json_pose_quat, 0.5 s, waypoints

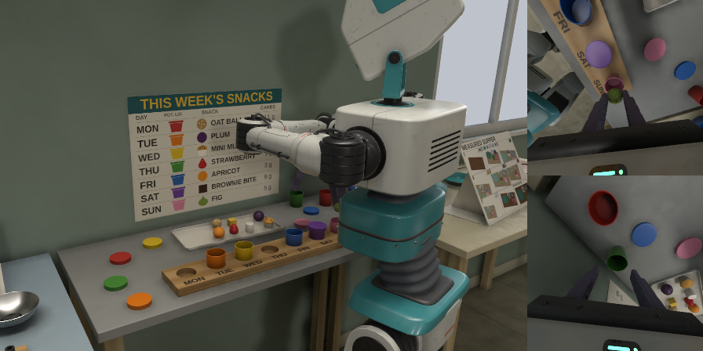R 576 -310 86, 30 18 -94, -50 87 0, 72. L 299 -177 111, -11 -20 -97, 87 -49 0, 34. Base. Camera -425 1019 633, 63 -72 -30, -75 -66 2
{"right": {"position": [0.576, -0.310, 0.086], "rotation": [0.173, -0.255, 0.950, 0.047], "gripper": 0.072}, "left": {"position": [0.299, -0.177, 0.111], "rotation": [0.058, 0.859, 0.499, -0.100], "gripper": 0.034}, "base": [0.000, 0.000, 0.000]}

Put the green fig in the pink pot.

{"right": {"position": [0.574, -0.309, 0.067]}, "left": {"position": [0.299, -0.175, 0.094], "rotation": [0.061, 0.860, 0.497, -0.104], "gripper": 0.031}}
